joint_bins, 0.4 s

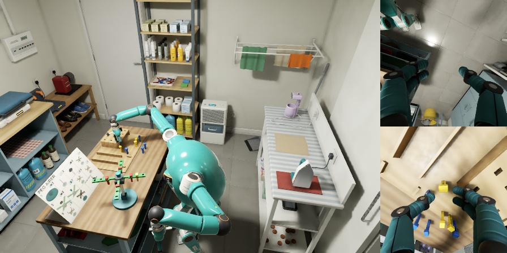R joints 94 103 -81 84 -74 82 -105, 453 -554 935, -1 0 -100, 30 -95 0, 34, tips 0 -26 145, 12 25 147, -12 25 147. L joints 133 129 -93 123 -72 104 103, 295 465 1042, 1 1 -100, 16 99 1, 59, tips 0 39 145, 12 -37 146, -12 -37 146. Torso joints 424. Base. Camera 322 1119 2201, -23 -78 -58, -96 29 -2

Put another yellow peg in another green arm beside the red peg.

117 126 124 132 127 111 130 69 128 128 128 128 128 128 128 128 128 128 128 128 128 128 128 128 121 128 128 128 128 128 128 128 128 128 128 128 128 128
